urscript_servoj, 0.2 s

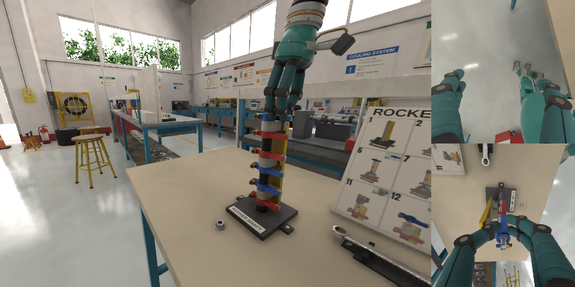R joints 103 47 -74 76 102 -88 -84, 549 -99 256, 5 11 -99, -73 69 4, 7, tips 0 -12 145, 12 11 146, -12 13 147. L joints 91 115 -54 126 -58 102 -42, 271 381 343, 0 1 -100, 16 -99 -1, 126, tips 0 75 145, 12 -74 147, -12 -74 147. Torso joints 478. Base. Head 5 15. Camera 201 8 282, 96 8 -26, 9 -100 0
servoj([1.7970, 0.8121, -1.2929, 1.3284, 1.7783, -1.5382, -1.4732]) # right
rq_move(242) # right
set_thumb([0.000, -0.012, 0.145]) # right
set_index([0.012, 0.011, 0.146]) # right
set_middle([-0.012, 0.013, 0.147]) # right
servoj([1.5847, 2.0069, -0.9437, 2.1998, -1.0141, 1.7759, -0.7336]) # left
rq_move(0) # left
set_thumb([0.000, 0.075, 0.145]) # left
set_index([0.012, -0.074, 0.147]) # left
set_middle([-0.012, -0.074, 0.147]) # left
set_torso([0.478])
set_base([0.000, 0.000, 0.0000])
set_head([0.0858, 0.2600])

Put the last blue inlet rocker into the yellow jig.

servoj([1.7965, 0.8110, -1.2926, 1.3259, 1.7782, -1.5386, -1.4756]) # right
rq_move(235) # right
set_thumb([0.000, -0.014, 0.145]) # right
set_index([0.012, 0.014, 0.146]) # right
set_middle([-0.012, 0.016, 0.147]) # right
